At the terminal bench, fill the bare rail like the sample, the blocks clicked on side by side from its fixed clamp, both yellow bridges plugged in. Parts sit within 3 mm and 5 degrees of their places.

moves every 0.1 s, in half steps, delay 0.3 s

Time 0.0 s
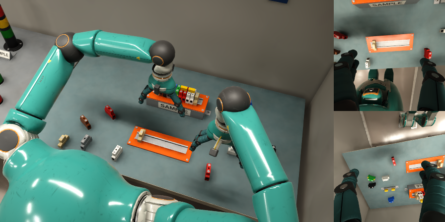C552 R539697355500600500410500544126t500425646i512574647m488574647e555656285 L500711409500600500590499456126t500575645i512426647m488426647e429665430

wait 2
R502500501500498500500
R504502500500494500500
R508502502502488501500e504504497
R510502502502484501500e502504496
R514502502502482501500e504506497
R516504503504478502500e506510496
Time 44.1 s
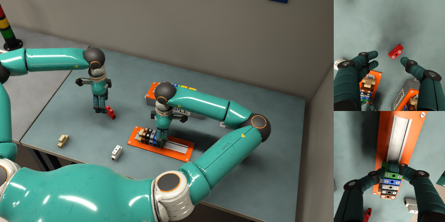C552 R501752408497600496490496401017t500484642i512505641m488531646e570699379 L444739435500600500509500600047t500532645i512469647m488469646e374672411

R499486497t500519492
hold
Rt500521490i500499500m500476493
hold
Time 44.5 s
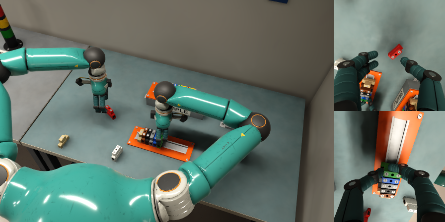C552 R501751407498600495490495401019t500481644i512505641m488529647e570699379 L445739435500600500509500600047t500532645i512469647m488469646e374672411

Rt500516493m500481495 L495500502500496500500
R500492496t500506498m500493499 L474504514500482500500
R499494493t500499500i500502500m500501500 L450510527500464500500
R499492493t500498500i500503500m500502500 L436512534500438500500
R499488493t500498499i500505500m500504499 L430510536500416500500e458498485
R500474496t500498499i500505501m500505500 L430510536502406501500e462492482
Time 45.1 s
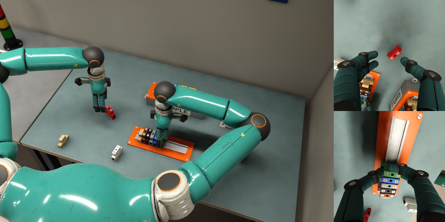C552 R501751407498600496490495401020t500480645i512504641m488529648e570699379 L441740438500600500499500600047t500532645i512469647m488469646e370672411

R509462500500496500500t500492499i500518504m500507499 L432510537502406501500e466496484
R535468510503482499500t500491501i500519505m500503500 L431510539500410500500e467502487
R560484519505466498500t500493501i500518504m500499499 L434512538500416500500e472504489
R568496521505458498500m500496500 L444510531500440500500
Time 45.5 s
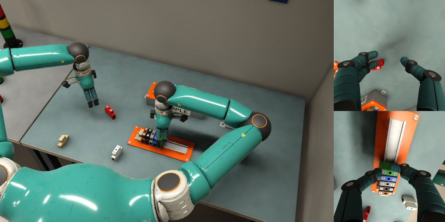C552 R501747406498600496491495401029t500476645i512509641m488533647e570696378 L426742446500600500440500580047t500532645i512469647m488469646e361672407

R560500519504458500500i500506501 L459508523500468500500
R546500515504468500500 L477504511
R534502512503482499500i500502501m500499500 L492502503
R519502507501492498500
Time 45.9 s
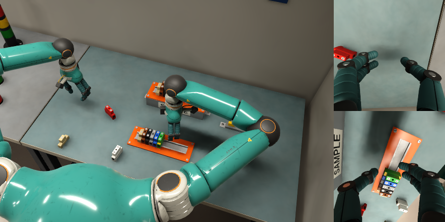C552 R513744410499600498516499401046t500468645i512528646m488533647e576694369 L412745453500600500408500539047t500532645i512469647m488469646e356673405

hold
hold
hold
hold
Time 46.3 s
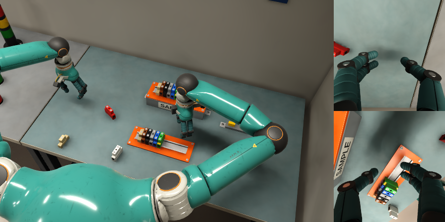C552 R519744412500600500528500404047t500468645i512531647m488532647e578693366 L411745454500600500407500537047t500532645i512469647m488469646e355673405

B499500499
B495499490
B488497473
B479495455
B474494444
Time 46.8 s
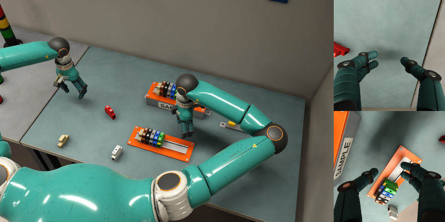C552 R520744411500600500528500404047t500468645i512531647m488532647e578694366 L411745454500600500407500537047t500532645i512469647m488469646e355673405

L502496496 B472494441
B474494446
B480496459
B489498476
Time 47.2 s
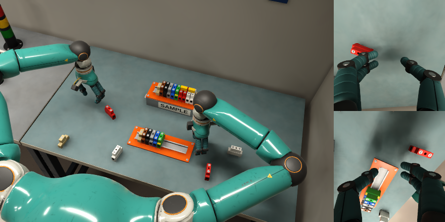C552 R535744390500600500514500401047t500468645i512531647m488532647e585694342 L433745448500600500413500550047t500532645i512469647m488469646e368673407

hold
hold
hold
hold
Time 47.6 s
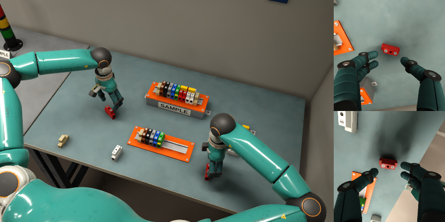C552 R543744373500600500503500400047t500468645i512531647m488532647e589693314 L449745441500600500419500559047t500532645i512469647m488469646e383673408

hold
hold
hold
R503518499 L500518500
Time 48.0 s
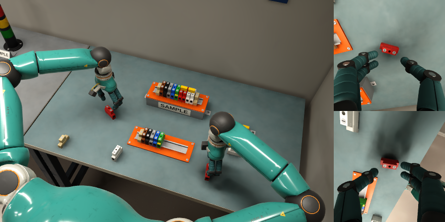C552 R543744374500600500503500400047t500468645i512531647m488532647e589694316 L448745442500600500419500559047t500532645i512469647m488469646e382673408

R504534500 L499534497
R504538500 L499540497
R503532499t500504500i500496500m500495500 L500534500t500496500i500504500m500504500
R501526498t500512500i500488500m500487500 L498528499t500488500i500512500m500511500
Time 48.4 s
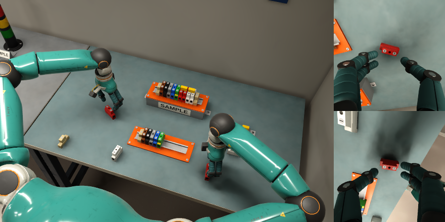C552 R543747373500600500503500400047t500468645i512531647m488532647e589694315 L448747442500600500419500559047t500532645i512469647m488469646e382674408

R500520500i500488500 L500520500t500488500i500512500m500511500
Rt500505500i500496500m500496500 L500510500t500489500i500511500m500511500
R500504500t500504498i500499499m500496498 Lt500495498i500504498m500501499
Rt500513495i500494497m500489496 Lt500487494i500510496m500505497
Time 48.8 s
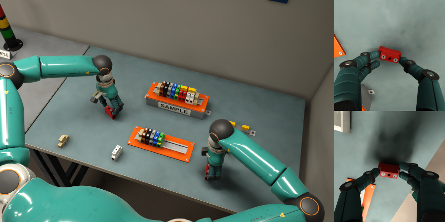C552 R544753374500600500503500400032t500475646i512523647m488525647e589697315 L448754441500600500419500559033t500525646i512475647m488476646e383677409

Rt500521491i500486494m500482493 Lt500479490i500517493m500510495
Lt500479491i500518494m500511496
R498496499500502500500t500521492i500489496m500478493 L501500498t500479492i500522493m500510497
R497470501t500519493i500495499m500476492 L501484498t500481493i500524493
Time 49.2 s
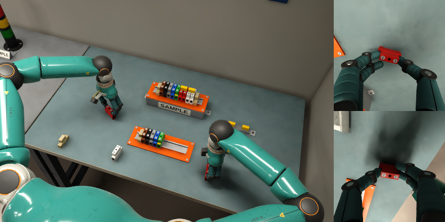C552 R544754374500600500503500400028t500477645i512519645m488525647e589697315 L448755441500600500419500559028t500523645i512475646m488481645e383677409

R489442508t500517494m500474492 L501464498
R463430531498504499500m500472491 L500448500i500527491
R434436555498508499500 L500444500
R414460575497508501500t500517494i500498500m500471491e447500619 L499450502i500529490m500501500
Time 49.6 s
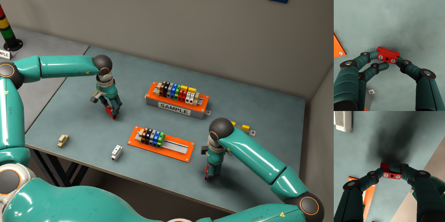C552 R543747374500600500502500400019t500481643i512507641m488528647e589695316 L448751441500600500419500559020t500519643i512472647m488493641e382676409

R405484581496510500500e435504620 L499462502
R402498582496510498500e425506613 L500480500
R404506579498510499500e421506598
R418516567
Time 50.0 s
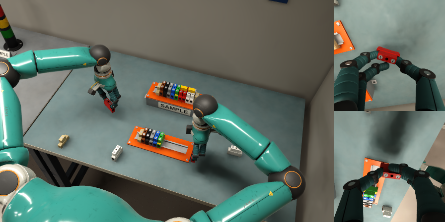C552 R528738387500600498497498400019t500481644i512506641m488528647e582695333 L448741441500600500419500559020t500519644i512472647m488493641e382673407

R439530551500504500500
R467538529
R489540508
R501526498
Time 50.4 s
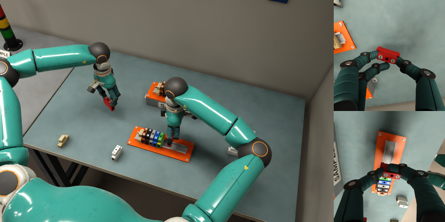C552 R509740403500600496491496400019t500480644i512505641m488528648e565697355 L448740441500600500419500559020t500519644i512472647m488494641e382672407

hold
hold
hold
R496506503498500504500
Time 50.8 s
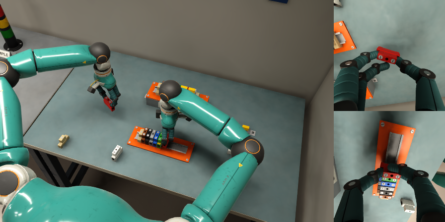C552 R507747405500600496490496401019t500480644i512505641m488528648e562701359 L448740441500600500419500559020t500519644i512472647m488494641e382672407

R492512503499500506500
R492516503
R495518502
R497520501 L500498500
R498520499 Lt500484494
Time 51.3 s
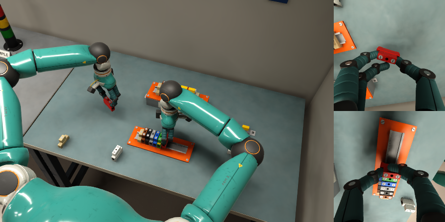C552 R506749405497600496490495401019t500480644i512505641m488528648e562702359 L448740441500600500419500559020t500519644i512472647m488494641e382672407

R500520500
R500528500m500473491
R500532500t500520491m500474492
R501538498
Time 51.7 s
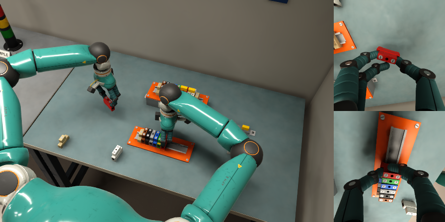C552 R505751406497600496490496401018t500481644i512505641m488528647e562704359 L448739441500600500419500559020t500519644i512472647m488494641e382672407

R499538497 L501502503
R499534497
R499518497
R499502497
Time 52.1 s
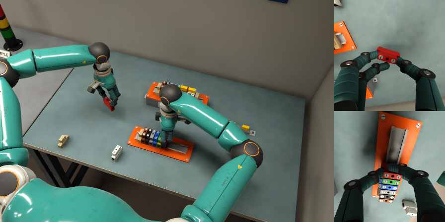C552 R505752406497600496491496401018t500483643i512505641m488530646e562704359 L448739441500600500419500559020t500520644i512472647m488494641e382672407

R497492496
R497486496
hold
R498490499
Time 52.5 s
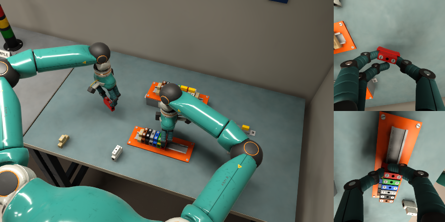C552 R505752406497600495490495401018t500483643i512505641m488530647e561704359 L448740441500600500419500559020t500520644i512472647m488494641e382672407

R498490499500500500500
hold
Rt500515494m500480495
R497494496t500505498m500493499
R498494495t500499500i500501500m500501500 L504500497
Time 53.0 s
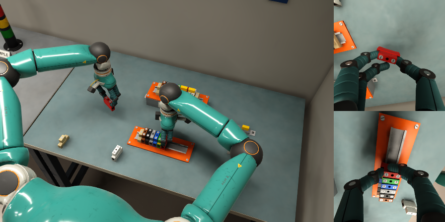C552 R505751406498600495490495401018t500481644i512505641m488529648e561703359 L448739441500600500419500559020t500520644i512472647m488494641e382672407

R497494492t500498500i500502501m500502500 L525496485500504500500
R499490493t500498499i500504500m500504499 L550490468500508500500t500484494i500529489
R508474493t500498499i500505500m500505499 L575484453500522500500e554482503
R520460494500498500500t500492499i500519503m500507499 L592482444498538499500
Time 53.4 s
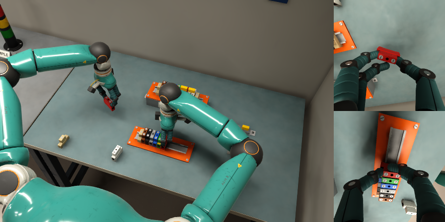C552 R505750405498600495490495401022t500478645i512505641m488530648e562703359 L449739441500600500419500559020t500520644i512472647m488494641e383672407

R558468490500484500500t500491501i500520505m500502500 L601480439498548499500
R591486485502466501500t500493501i500519504m500498499 L601482439498554499500
R610498481504448502500i500511502 L604480438496556498500
R615502481504432500500i500506501 L604480438496556498500
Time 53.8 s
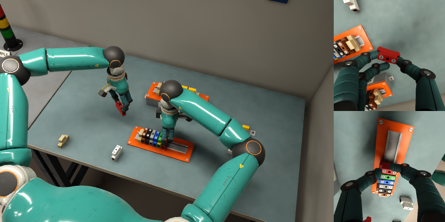C552 R508744404498600496493495400036t500472644i512515643m488535647e565700356 L466736430500600499433501575020t500520644i512473647m488494641e397669408

R613502480504426500500 L602480437498554499500
R613502480503424499500m500499500 L601486439499554497500
R613502480504424497500 L598508442497552496500e592512477
R608502482504428497500i500501500 L585534449496544498500
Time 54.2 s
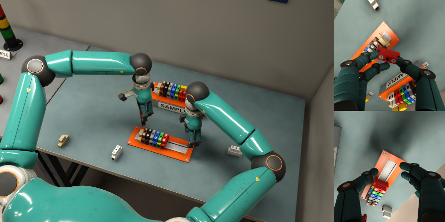C552 R532743400498600497535498406046t500468645i512530646m488533646e578700341 L489732416500600497470503595020t500520644i512473647m488494641e417669406

R595502485503442499500 L555556466499528497500
R581502487503458499500 L527570484501514498500
R560502490501474498500 L509562495500506500500
R544500492 L501544498
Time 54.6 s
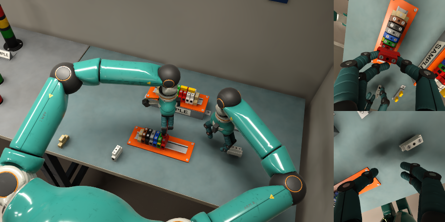C552 R553744396499600499574500433046t500468645i512531646m488532646e584699330 L507734405499600495503505600020t500520644i512473647m488494641e432672402

R524500496501496498500 L499524502
hold
R500500500500500500500
hold
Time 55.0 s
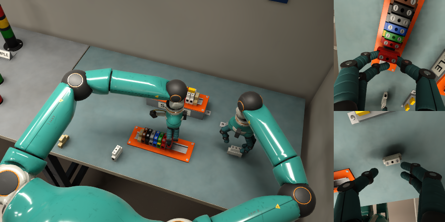C552 R567744393500600500587500450047t500468645i512531646m488532646e587698322 L511747402500600495510505599020t500520644i512473647m488494641e436679403

L498500499
L496506500501500503500
L492514503502500505500
L492518503
L495518502
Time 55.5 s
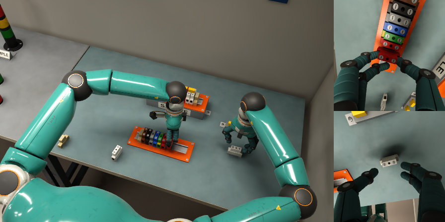C552 R569744393500600500587500451047t500468645i512531646m488532646e587698322 L510748403500600496509505599020t500520644i512473647m488494641e436679403

L496518503
L497520501
L500520500
L498526499
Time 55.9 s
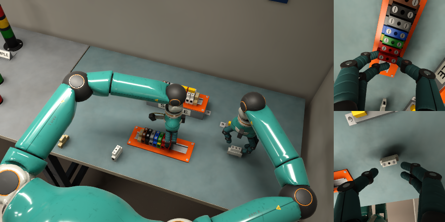C552 R569744393500600500587500451047t500468645i512531646m488532646e587698322 L509751403497600496509504599020t500520644i512473647m488494641e436681404

L498534499499500502500t500479491i500524493
L498538499
hold
L499532497
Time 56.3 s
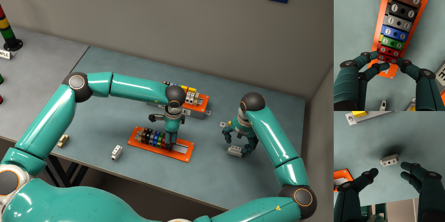C552 R568744393500600500587500451047t500468645i512531646m488532646e587698322 L509753403498600497509503600020t500520644i512473646m488494641e436682404

L497518496
L497502496
L497492496
L499486497
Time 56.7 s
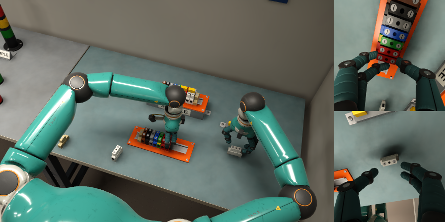C552 R568744393500600500587500451047t500468645i512531646m488532646e587698322 L509753404498600497509503600019t500519643i512471646m488494641e436682404

L499486497
hold
hold
L498492495t500490496i500513497
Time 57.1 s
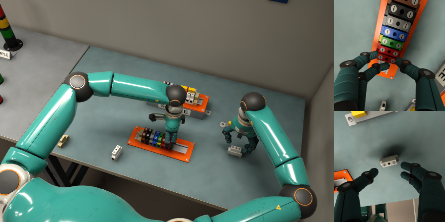C552 R569744393500600500587500451047t500468645i512531646m488532646e587698322 L509752403497600496509504599019t500519644i512471647m488494641e436681404

L499492493t500501500i500501500
L498490490t500501500i500498500m500498500
L498486490t500502500i500497500m500497501
L493470492t500501499i500495500m500495501
L482456492t500505499i500492499m500485502
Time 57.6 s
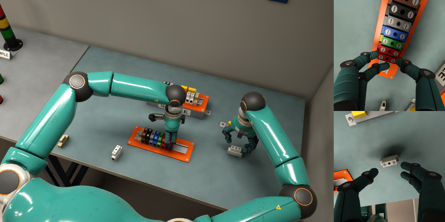C552 R569744393500600500587500451047t500468645i512531646m488532646e587698322 L509752403497600496509504600023t500522645i512471648m488494641e436681404

L449464487500502500500t500507499i500496499m500482503
L414484480501506498500t500507501i500500499m500483504
L396496478501510498500i500503500m500488503
L392500476503512499500i500503500m500493502e398478516
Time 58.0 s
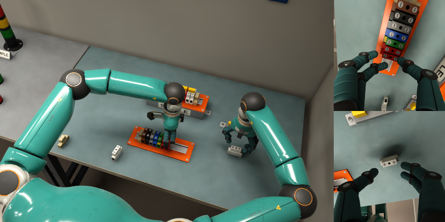C552 R569744393500600500587500451047t500468645i512531646m488532646e587698322 L506745401497600496509504599034t500527645i512466647m488485643e430676405

L393504474503514499500m500496501e399478508
L397504474501514498500
L409502477500510500500
L424504482500508500500
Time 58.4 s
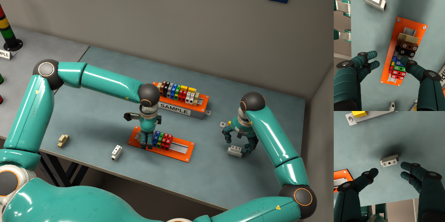C552 R568744393500600500587500451047t500468645i512531646m488532646e587698322 L486744397499600498516502599046t500532645i512467647m488471646e413672408

L442502486
L459502489
L478500494
L494500499
